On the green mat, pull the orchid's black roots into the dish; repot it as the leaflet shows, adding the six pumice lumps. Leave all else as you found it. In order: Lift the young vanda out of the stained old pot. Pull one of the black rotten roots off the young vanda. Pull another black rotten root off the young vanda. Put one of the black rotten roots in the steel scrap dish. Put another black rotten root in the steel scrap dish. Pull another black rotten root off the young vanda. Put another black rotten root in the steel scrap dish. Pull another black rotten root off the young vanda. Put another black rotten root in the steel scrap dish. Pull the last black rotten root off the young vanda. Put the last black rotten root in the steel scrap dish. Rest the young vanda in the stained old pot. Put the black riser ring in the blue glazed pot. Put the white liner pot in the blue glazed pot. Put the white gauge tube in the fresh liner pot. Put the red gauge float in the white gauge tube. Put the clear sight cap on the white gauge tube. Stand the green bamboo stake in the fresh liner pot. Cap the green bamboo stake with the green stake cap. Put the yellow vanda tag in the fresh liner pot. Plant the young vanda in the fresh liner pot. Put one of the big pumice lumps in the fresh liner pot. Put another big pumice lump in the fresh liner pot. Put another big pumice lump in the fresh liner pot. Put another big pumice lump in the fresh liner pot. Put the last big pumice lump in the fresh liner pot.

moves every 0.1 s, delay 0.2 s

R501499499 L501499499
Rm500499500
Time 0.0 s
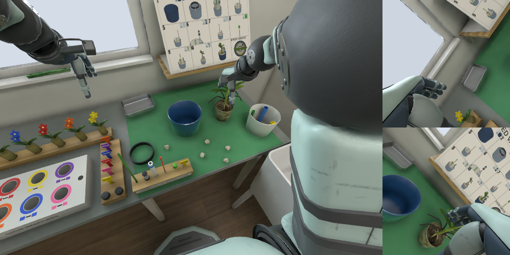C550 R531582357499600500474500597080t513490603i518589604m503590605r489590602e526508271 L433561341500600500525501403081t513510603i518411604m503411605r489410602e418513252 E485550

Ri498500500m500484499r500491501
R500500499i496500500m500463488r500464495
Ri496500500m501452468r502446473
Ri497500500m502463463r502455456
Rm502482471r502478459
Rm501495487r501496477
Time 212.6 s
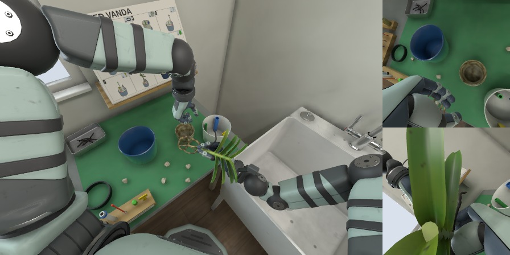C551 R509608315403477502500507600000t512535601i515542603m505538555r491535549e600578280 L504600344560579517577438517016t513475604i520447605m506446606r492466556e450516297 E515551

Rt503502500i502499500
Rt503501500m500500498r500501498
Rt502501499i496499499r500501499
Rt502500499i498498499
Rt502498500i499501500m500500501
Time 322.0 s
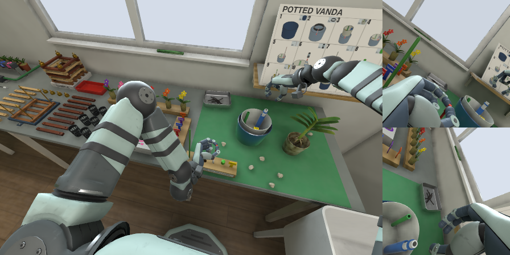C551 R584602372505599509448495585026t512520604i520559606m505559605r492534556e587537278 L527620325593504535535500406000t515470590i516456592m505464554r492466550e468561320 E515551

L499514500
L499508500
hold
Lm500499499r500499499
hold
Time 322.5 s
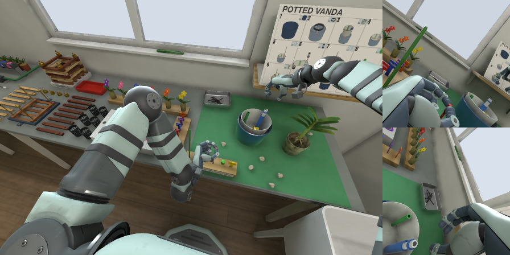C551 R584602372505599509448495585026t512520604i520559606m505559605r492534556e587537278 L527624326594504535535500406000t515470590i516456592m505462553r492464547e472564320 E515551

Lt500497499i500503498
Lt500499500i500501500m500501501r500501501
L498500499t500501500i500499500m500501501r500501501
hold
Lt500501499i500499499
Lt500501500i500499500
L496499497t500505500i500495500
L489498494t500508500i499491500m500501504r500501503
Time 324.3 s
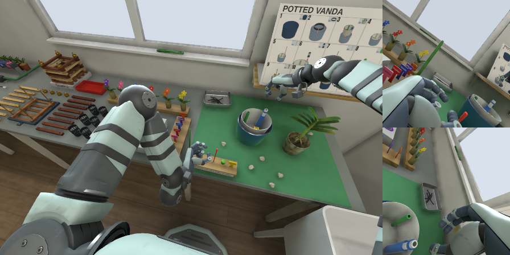C551 R584601372505599509448495585026t512520604i520559606m505559605r492534556e587537277 L519624322594504535535499406010t515476590i515445592m505463562r492466555e468564321 E515551

R516497459498509506500 L500499498
R518497453497510507500
R519497452497511507500
R519496452497511506500
R518496453497511506500
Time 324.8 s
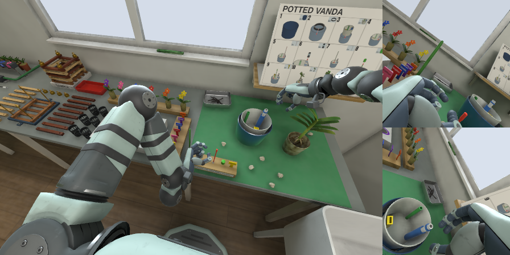C551 R592600353496600505463494593026t512520604i520559606m505559605r492534556e598527259 L519624322594504535535499406010t515476590i515445592m505463562r492466556e468564321 E515551

R518497453496511507500
R519497452496511507500
R518497454497510506500
R514498462498508505500
R510498471498506504500
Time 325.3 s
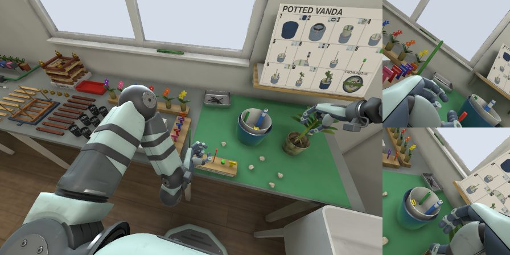C551 R602599327484599501484496599026t512520604i520559606m505559605r492534556e607523234 L519624323594504535535499406010t515476590i515445592m505463562r492466556e468564321 E515551

R508499475497505504500e495492485
R509499475497506504500e476476499
R510497472498507503500e466470508
R508496476499505503500e474479508
R504497487e489492505
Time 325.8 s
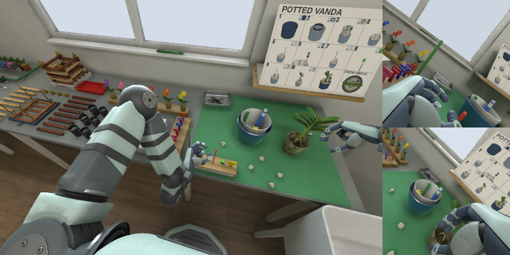C551 R608598311476597500497499600026t512520604i520559606m505559605r492534556e599515227 L519624323594504535535499406010t515476590i515445592m505463562r492466556e468564321 E515551

hold
hold
hold
hold
hold
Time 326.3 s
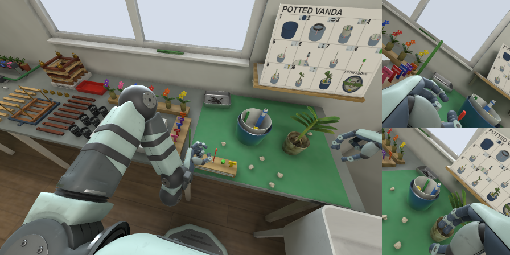C551 R610598307474596500500500600026t512520604i520559606m505559605r492534556e596513228 L519624323594504535535499406010t515476590i515445592m505463562r492466556e468564321 E515551

R498498499
hold
R498499500
hold
hold
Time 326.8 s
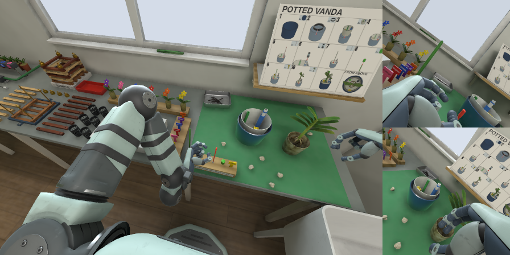C551 R610597307474597500500500600026t512520604i520559606m505559605r492534556e596513228 L519624323594504535535499406010t515476590i515445592m505463562r492466556e468564321 E515551

L507500499501500499500
R499499499500501500500 L516500499502500499500
L517500500
L513499502
L507499502501500499500
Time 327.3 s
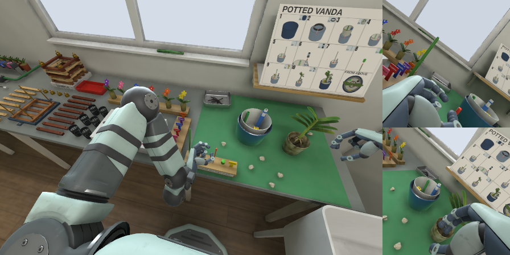C551 R610597307474596500501500600026t512520604i520559606m505559605r492534556e596513228 L523624323594503535535500406010t515476590i515445592m505463562r492466556e470566321 E515551

hold
L499500499500500500500
hold
hold
Lt500498500i500502500
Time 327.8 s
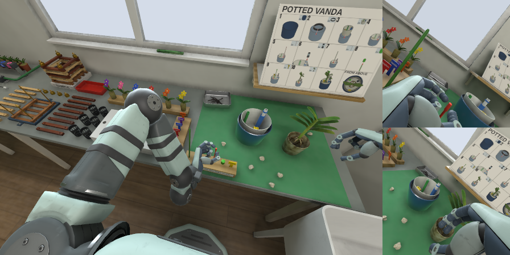C551 R610597307474596500501500600026t512520604i520559606m505559605r492534556e596513228 L526624324594502535535501406010t515476590i515445592m505463562r492466556e471566321 E515551

L499499500t500495500i500505500
Li500505500
Li500505500
Li501505500
Li501505500
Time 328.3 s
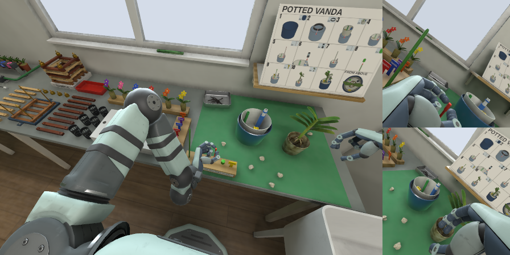C551 R610597307474596500501500600026t512520604i520559606m505559605r492534556e596513228 L526624324594502535535501406003t515472590i515449592m505463562r492466556e471566321 E515551

Lt500499500i501505499
Lt500497500i500505499
Lt500496500
Lt500496500
Lt500499499
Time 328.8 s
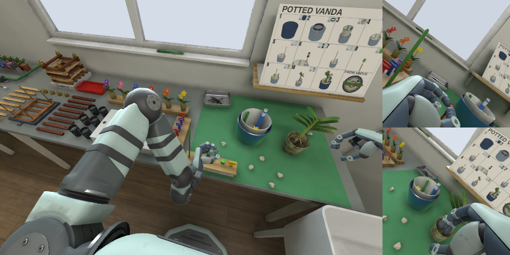C551 R610597307474596500501500600026t512520604i520559606m505559605r492534556e596513228 L526624324594502535535501406000t515470591i516456592m505463562r492466556e471566321 E515551

Lt501497497i501505497m500500498r500500498
L498498499t501495496i502506496m500500497
L498490499i501505496r500500497
L499484499t500493497i501506496m500500497
L499488499499500500500i500506497m500500497r500500498
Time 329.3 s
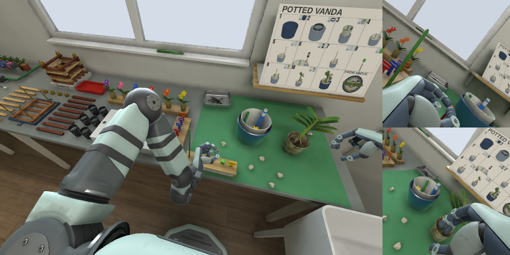C551 R610597307474596500501500600026t512520604i520559606m505559605r492534556e596513228 L526623324594502535535501406000t515470590i517456592m505463560r492466554e470565321 E515551

Lr500500498
hold
Lt501494497m500500497r500500498
R498499502 L500497499
R493497514e494499519 L502485501i501506496r500500498
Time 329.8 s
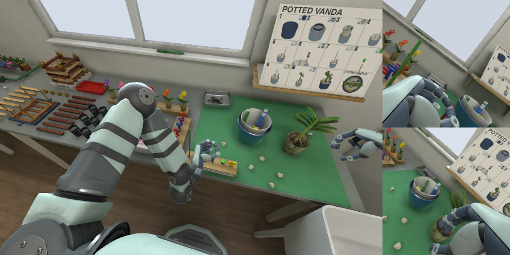C551 R610597307474596500501500600026t512520604i520559606m505559605r492534556e596513228 L526619324593503535535500407000t514470591i516456592m505463557r492466551e468562321 E515551

R488496529500500499500e491499530 L506473505500501500500m500500498r500499498
R483495540 L515471517500503500500
R482494544 L524472526500504499500
R486495538 L530472529500504499500
R490497528 L531473529500503500500m500499499r500499499
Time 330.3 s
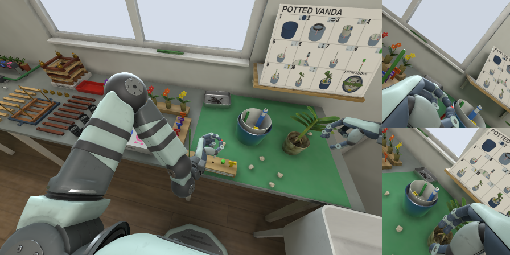C551 R605596321474597500500500600026t512520604i520559606m505559605r492534556e593514242 L532609329594503533533500406000t514470591i516456592m505463553r492465548e465550318 E515551

R494497514 L531474529499503500500
L531476529499503500500
R498498498 L532477528500503500500e535476469
L534479528500502500500e530487475
L536481528499502500500e518500489
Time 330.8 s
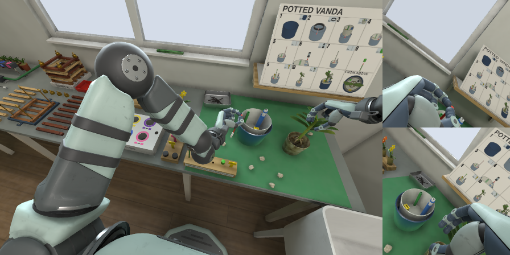C551 R601595331474597500500500600026t512520604i520559606m505559605r492534556e592515247 L550595345596502526526499404000t514470591i516456592m505462552r492464547e479532304 E515551

L537482528499503500500e508509502
L536482528500503499500e504515510
L536483526500503499500e504521513
L536483526500503500500e508525511
L535486525500502500500e510528509
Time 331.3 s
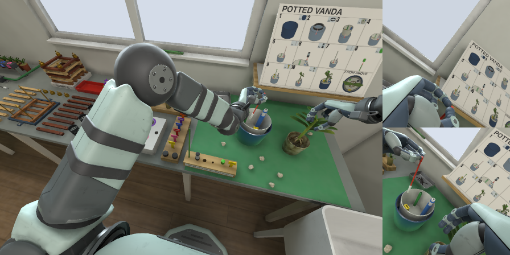C551 R601595331474597500500500600026t512520604i520559606m505559605r492534556e592515247 L571585361598501521522498402000t514470591i516456592m505462552r492464547e485536304 E515551

L527495519500502500500e510530510
L517504513e507528509
L506505507
hold
hold
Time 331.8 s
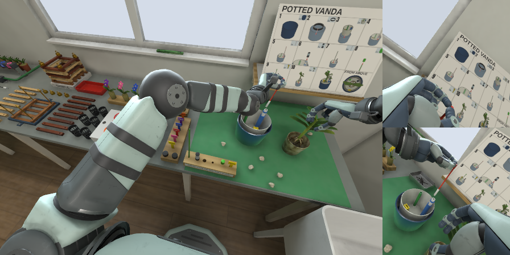C551 R601595331474597500500500600026t512520604i520559606m505559605r492534556e592515247 L586582372598501518518497402000t514470591i516456592m505462552r492464547e489549308 E515551

hold
hold
hold
R500500500
hold
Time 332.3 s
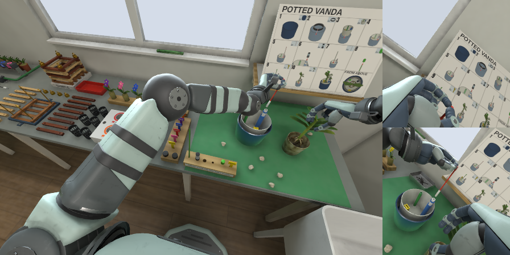C551 R601595331474597500500500600026t512520604i520559606m505559605r492534556e592515247 L586582372598501518519497402000t514470591i516456592m505462552r492464547e489549308 E515551

hold
L497499499
L496502500497500498500
L496505501495500497500
L497504500496500498500t502494497
hold
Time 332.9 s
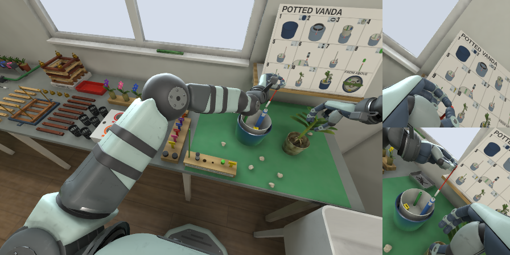C551 R601595331474597500500500600026t512520604i520559606m505559605r492534556e592515247 L585583372598500518518494402000t514470591i516456592m505462552r492464547e488550309 E515551

hold
hold
hold
hold
L498498499
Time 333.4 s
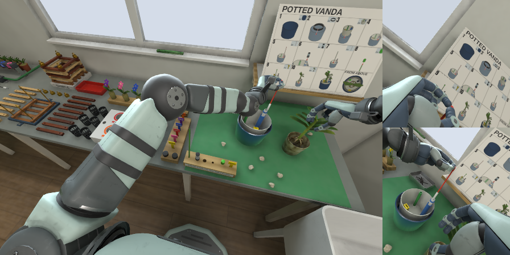C551 R601595331474597500500500600026t512520604i520559606m505559605r492534556e592515247 L585584372598500519518492402000t514470591i516456592m505462552r492464547e488550309 E515551

hold
hold
L499499499
hold
hold
L498501499504500500500
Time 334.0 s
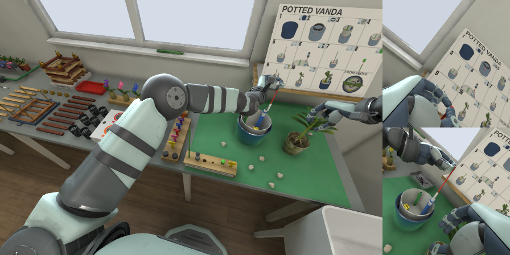C551 R601595331474597500500500600026t512520604i520559606m505559605r492534556e592515247 L585584372598500519518492402000t515470591i516456592m505462552r492464547e488550309 E515551

L499503499507500500500
L499504499505500500500
L499504499503500500500
L498506500
L498506499
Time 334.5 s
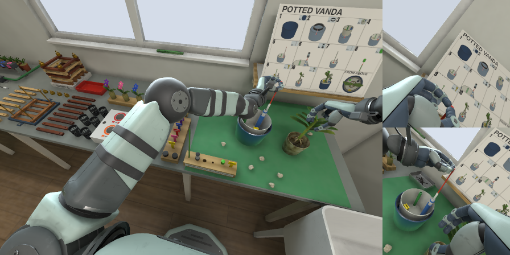C551 R601595331474597500500500600026t512520604i520559606m505559605r492534556e592515247 L585586372598499519518499402000t515470591i516456592m505462552r492464547e489552309 E515551

L498505499
Lt500495498i501504498
hold
Li500504498
Lt500495498
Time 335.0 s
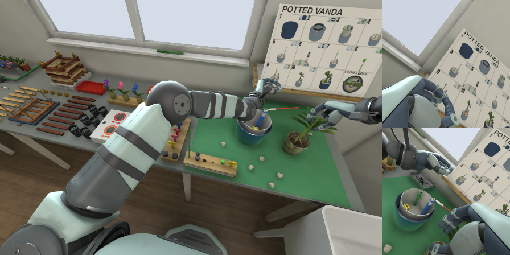C551 R601595331474597500500500600026t512520604i520559606m505559605r492534556e592515247 L585588373598499519519499402000t515467589i518459590m505462552r492464547e490553309 E515551

hold
hold
Lt500498500i500501500m500500501
Lt500499500m500501502r500500501
Lt500499499m500501503r500501502
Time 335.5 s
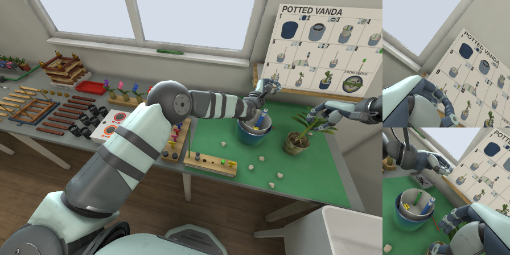C551 R601595331474597500500500600026t512520604i520559606m505559605r492534556e592515247 L585588373598499519519499402000t515467590i516459591m505462552r492464547e490553309 E515551

Lm500501503r500501503
Lm500500503
L499492499
L499477499
L498467498
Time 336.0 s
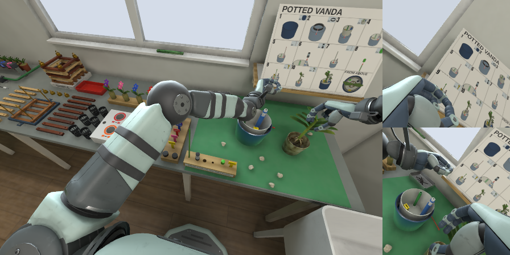C551 R601595331474597500500500600026t512520604i520559606m505559605r492534556e592515247 L585587373598499519519499402000t515468590i516458591m506463556r492465550e489553309 E515551

L498465498
L498473498
L498486499
Lt500497500
hold
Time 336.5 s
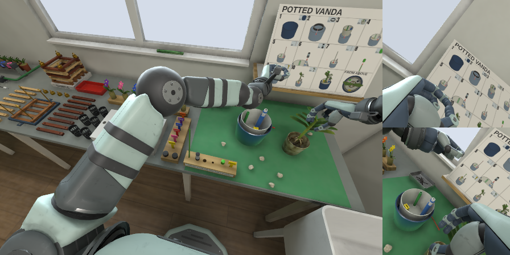C551 R601595331474597500500500600026t512520604i520559606m505559605r492534556e592515247 L585573373598499518518499402000t515468590i516458591m506463557r492465550e487545307 E515551

hold
Lt500498499 B501500498
B503500489
B506499476
B510498463
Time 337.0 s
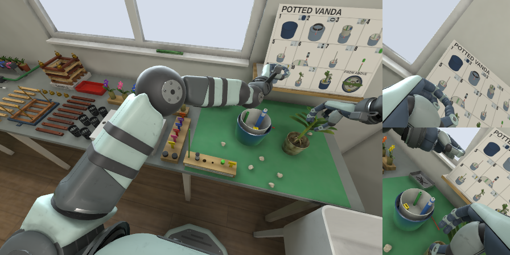C551 R601595331474597500500500600026t512520604i520559606m505559605r492534556e592515247 L585573373598498518518499402000t514467590i516458592m506463557r492465550e487545307 E515551

B513498452
B516497443
B518497435
B519496430
B519496427
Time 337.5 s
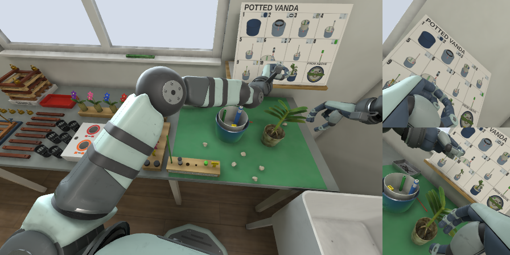C551 R602595331474597500500500600026t512520604i520559606m505559605r492534556e592515247 L585573373598499518518499402000t514467590i516458592m506463557r492465550e487545307 E515551

B519496426
B519496428
B518496433
B516497439
B514498448
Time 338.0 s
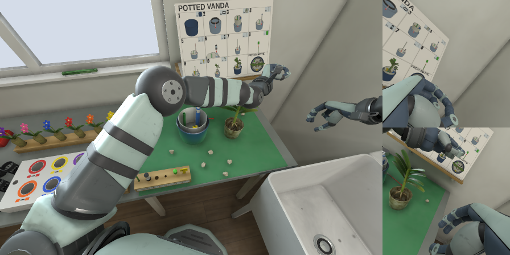C551 R601595331474597500500500600026t512520604i520559606m505559605r492534556e592515247 L585573372598499518518499402000t514467590i516458592m506463557r492465550e487545307 E515551

B511498458
B508499470
B505499482
Lt500499499
hold
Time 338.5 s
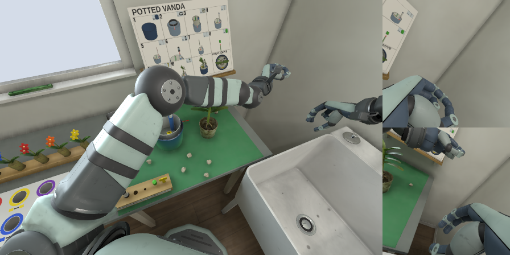C551 R601595331474597500500500600026t512520604i520559606m505559605r492534556e591515247 L585573372598499519519499402000t514467590i516458592m506463557r492465550e486544307 E515551

hold
hold
hold
hold
Rt501498501i500503501m500498499
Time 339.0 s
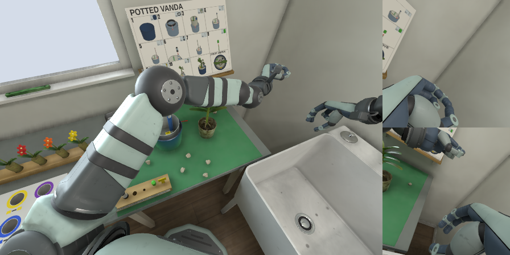C551 R601595331474597500500500600026t512520604i520559606m505559605r492534556e592515247 L585573373598499519519499402000t514468590i516458592m506463557r492465550e487545307 E515551

Rt500490502i498512502m499488491
Rt500479501i496523501m499480477
Rt500474499i494526498m500480467 Lt501498499
Rt500479497i494519496m501489469
hold
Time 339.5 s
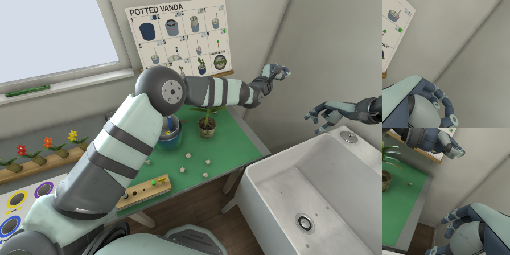C551 R601595331474597500500500600045t512502606i517580607m504539584r492534556e592515247 L585573373598499518518499402000t514468590i516458592m506463557r492465550e487545307 E515551

Rm500499492 L498499499
Rm500500496
R498499499t500501500i500499500m500501497 L497498499
R489501502501504502500t500504501i500495501 L491488501
R477504507502509504500t500508501i500492501 L482474503
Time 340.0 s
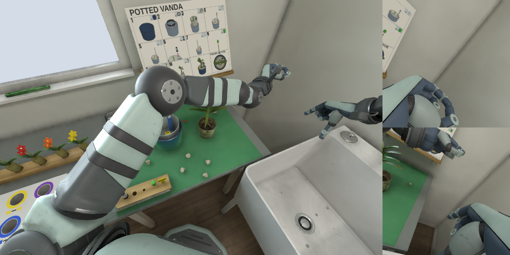C551 R601595331474597500500500600059t512490603i513589604m505536564r492534556e592515247 L585573373598499518518499402000t515468590i516458592m506463557r492465550e487544307 E515551

R468506510504512505500t500510501i500490501 L473464505
R462508512504514506500t500511500i500490500 L468458506
R461509513504516506500t500511500i500490500 L468455506
R461510513504516506500t500511500i500489500 L469455506
R461510513504516507500t500511500i500489500 L470456506
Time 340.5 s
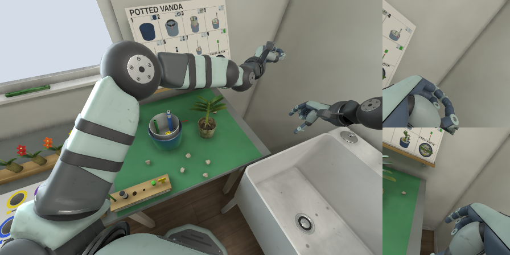C551 R585599338466593513524495597039t512504605i513575605m505537563r492534556e586513251 L572553376598498519519499402000t515468590i516458592m506463557r492465550e474531306 E515551

R461510513505516507500t500511500i500488500 L470456506
R461509513505516507500t500509500i500489500 L472461506
R461509513504516507500t500508500i500496500 L476467505
R461509513504516507500t500502500i500496500 L486480502
R461509513505516507500t500503500 L495492500
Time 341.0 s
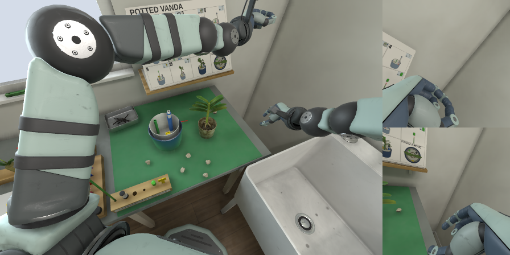C551 R563605346460586531553493585017t512518605i513559605m505537563r492534556e573513261 L557532380598499518518500402000t515468590i516458592m506463557r492465550e461522302 E515551

R461510513505516507500t501509498i501490498m500500499r500500499
R461509513505516507500t500501500i499500500r500499500
R461509513505516507500t500505499i500496499r500499500e462517521
R460509513505516507500t500497501i500503501r500500501e475524524
R461511515504516507500t500499501i500501501m500500501e486531527
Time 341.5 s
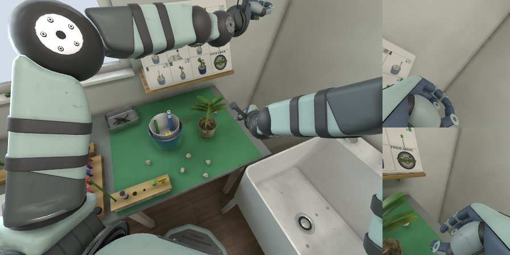C551 R542610354461577550576496565010t513523604i513555605m505537562r492533555e551519273 L556530380598499518518499402000t515468590i516458592m506463557r492465550e460521301 E515551

R463513516504515507500r500501500e489537529
R472516517503510505500t500499500e493538527
R482518517502505502500e499536523
R491512510e501525515
R498504502
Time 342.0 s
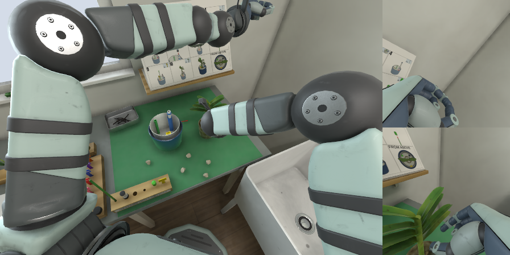C551 R524618364466571562588501547012t513522605i513556606m505537563r492534556e547537286 L556530380598499518518499402000t515468590i516458592m506463557r492465550e461521301 E515551

R501499499
R501499498500500500500 L500499497
hold
R500503501500498501500
R499506504500494501500
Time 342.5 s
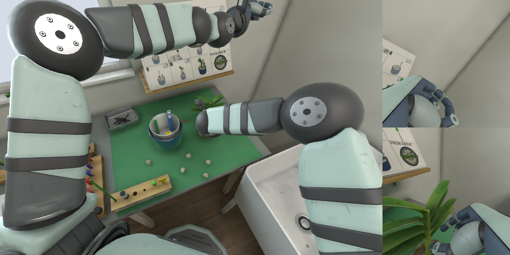C551 R524620365466570562588501547012t513522605i513556606m505537563r492534556e547540288 L556530380598499518518500402000t515468590i516458592m506463557r492465550e460521301 E515551

R498509505499492501500
R497510506499491501500
R496509507500494501500
R495509506
R495506503500499500500
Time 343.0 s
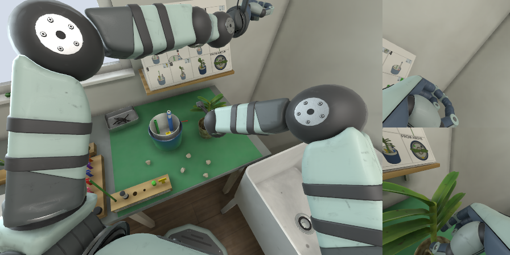C551 R522625368457570557582503557012t513522605i513556606m505537563r492534556e550542289 L556530380598499518518499402000t515468590i516458592m506463557r492465550e460521301 E515551

hold
hold
hold
R501499499
Rt500502500i500498500
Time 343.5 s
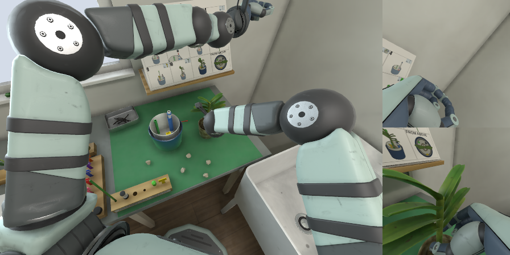C551 R521626369457570557581503558012t513522605i513556606m505537563r492534556e549544290 L556530380598499518518499402000t515468590i516458592m506463557r492465550e460521301 E515551

Rt500505500i500494500
Rt500506500i500494500
R501499499t500505500i501493500
Rt500505500i501493500
Rt500505500i501493500
R500499499t500501499
